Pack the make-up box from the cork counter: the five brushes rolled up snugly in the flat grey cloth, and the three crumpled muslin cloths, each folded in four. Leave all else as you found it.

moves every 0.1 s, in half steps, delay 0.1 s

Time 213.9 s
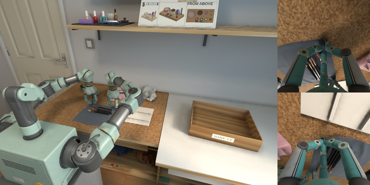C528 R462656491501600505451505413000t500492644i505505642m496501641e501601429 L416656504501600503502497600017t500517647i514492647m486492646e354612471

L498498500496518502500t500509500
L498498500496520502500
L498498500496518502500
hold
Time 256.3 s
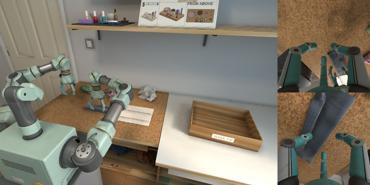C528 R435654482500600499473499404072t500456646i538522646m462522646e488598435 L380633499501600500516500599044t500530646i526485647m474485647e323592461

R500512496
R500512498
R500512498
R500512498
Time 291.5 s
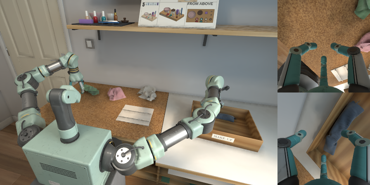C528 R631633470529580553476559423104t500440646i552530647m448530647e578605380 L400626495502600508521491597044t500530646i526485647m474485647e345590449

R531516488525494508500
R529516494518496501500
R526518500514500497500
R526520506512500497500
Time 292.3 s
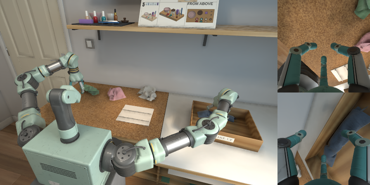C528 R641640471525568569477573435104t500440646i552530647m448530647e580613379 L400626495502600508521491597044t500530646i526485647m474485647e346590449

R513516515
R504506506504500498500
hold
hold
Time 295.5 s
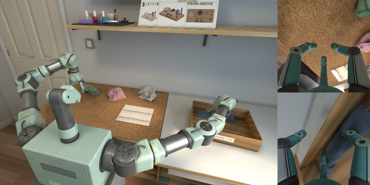C528 R644647474526565572478576439104t500440646i552531647m448530647e580618381 L400626495502600508521491597044t500530646i526485647m474485647e346590449

hold
R496498498
R494498496
R495498492
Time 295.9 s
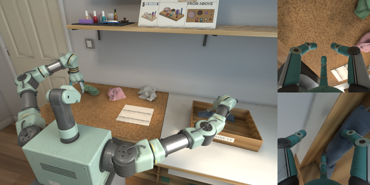C528 R644648474526565572478576439104t500440646i552530647m448530647e580619381 L400626495502600508521491597044t500530646i526485647m474485647e346589449

R493500487
R495500488
R493498487m500503500
R495498490
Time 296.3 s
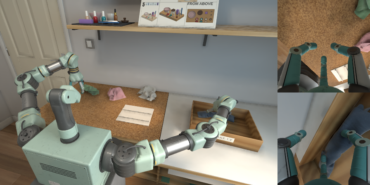C528 R643648472526565572478576439104t500440646i552530647m448530647e581619378 L400626495502600508521491597044t500530646i526485647m474485647e346589449

R495498488
R495498488
R493498487
R493498487
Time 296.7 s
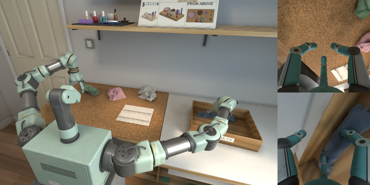C528 R643648471526565572479576439104t500440646i552530647m448531647e582619375 L400626495502600508521491597044t500530646i526485647m474485647e346590449

R493498489m499502499
R493500489
R493500489
R495500488m499501500
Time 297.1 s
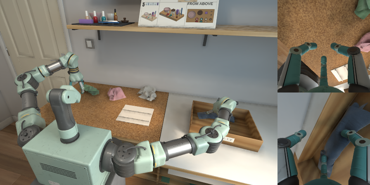C528 R642648469526564572479576439104t500440646i552530647m448531646e583620372 L400626495502600508521491597044t500530646i526485647m474485647e346590449

R495500488
R495500488
R493500487
R493500487i500501500
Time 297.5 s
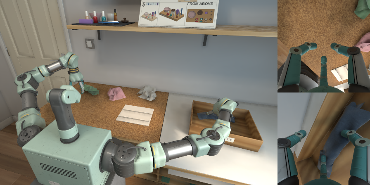C528 R641649467526564572478576439104t500440646i552529647m448529646e583620369 L400626495502600508521491597044t500530646i526485647m474485647e346589449

R495500488m500504500
R495498490
R495498490m500504500
R493498487m500505500
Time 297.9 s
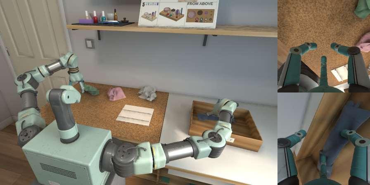C528 R641649466526565572478576439104t500440646i552530647m448529646e584620367 L400626495502600508521491597044t500530646i526485647m474485647e346590449

R495498488
R495498488
hold
R496498496i500501500
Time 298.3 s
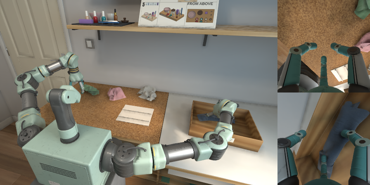C528 R640649464526565572478576439104t500440646i552530647m448531647e584621364 L400626495502600508521491597044t500530646i526485647m474485647e346590449

hold
hold
R500484498t500494500i505504500m494506500
R500472496t500490500i511508500m489509499
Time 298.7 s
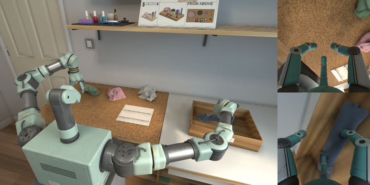C528 R640649464526565572478576439105t500440646i552530647m448531647e584621364 L400626495502600508521491597044t500530646i526485647m474485647e346590449

R500464496t500491500i511507500m488509499
R498464498502502500500i505502499m493503499
R498470498i500499500m499498500
R498478496t500498500i500499500m500497500
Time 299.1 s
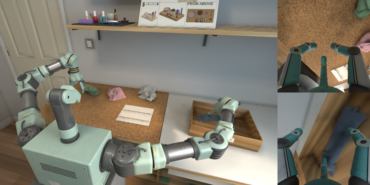C528 R641644463526564572478577440128t500430647i562536646m437538646e584619364 L400626495502600508521491597044t500530646i526485647m474485647e346590449

R495486490498500500500t500490500i508504500m493502500
R491492481t500492501i509505500m492504500
R488496471496500500500t500493500i507504500
R485496463t500496500
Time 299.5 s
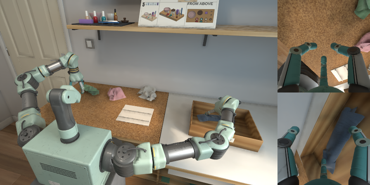C528 R640643461526565571478576439142t500421647i570540646m430540646e584618363 L400626496502600508521491597044t500530646i526485647m474485647e346590449

R483496461496500502500
R485496463t500499500
R486500469498500502500
R488502475498500502500
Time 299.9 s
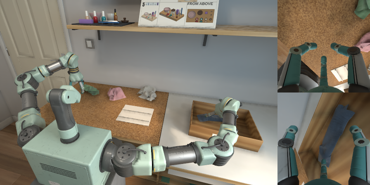C528 R638643454526567570477575437142t500418647i571541647m429541646e585619355 L400626495502600508521491597044t500530646i526485647m474485647e346590449

R489508481
R491514483496500502500
R493520485
R495524486
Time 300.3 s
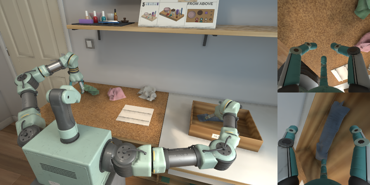C528 R636646451525568569476573436142t500418647i571541647m429541646e586620352 L400626495502600508521491597044t500530646i526485647m474485647e346590449

R495528488498500500500
R495530492
R496520496498500502500
hold
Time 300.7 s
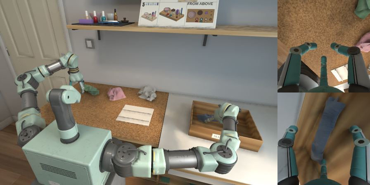C528 R636651450525569568476573435142t500418647i571541647m429541646e586621350 L400626495502600508521491597044t500530646i526485647m474485647e346590449

hold
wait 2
R498498500i499502500m500501501
R500498504
R501496508
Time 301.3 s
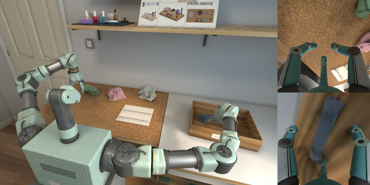C528 R636651450525569568476572435142t500418647i571540647m429540647e586621350 L400626495502600508521491597044t500530646i526485647m474485647e346590449

R501496510i499502500m500502500
R503496512
R501496512m501501500
R503496512
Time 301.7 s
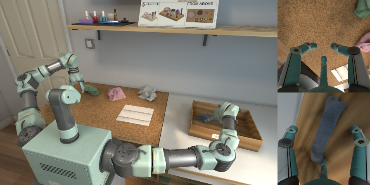C528 R637651452525570567476572435142t500418647i571542646m428542647e586621353 L400626495502600508521491597044t500530646i526485647m474485647e346590449

R503498512502500498500m501500500
R503498512
R501498512i499500500m501499499
R503496512
